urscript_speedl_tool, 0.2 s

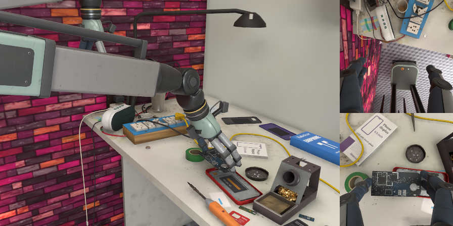R 135 388 755, 42 88 21, 52 -5 -85, 104, tips 0 -61 145, 12 59 147, -12 61 147. L -229 201 966, 0 100 0, 68 0 -73, 126, tips 0 75 145, 12 -74 147, -12 -74 147. Camera 440, 0 34 94, 100 -1 0

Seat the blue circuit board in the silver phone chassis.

speedl(in_tool([-0.008, 0.156, 0.019, -0.08, -0.01, 0.16]), a=5) # right
rq_move(49) # right
set_thumb([0.000, 0.000, 0.000]) # right
set_index([0.000, 0.007, 0.000]) # right
set_middle([0.000, 0.000, 0.000]) # right
speedl(in_tool([0.000, 0.000, 0.000, 0.00, 0.00, 0.00]), a=5) # left
rq_move(0) # left
set_thumb([0.000, 0.000, 0.000]) # left
set_index([0.000, 0.000, 0.000]) # left
set_middle([0.000, 0.000, 0.000]) # left
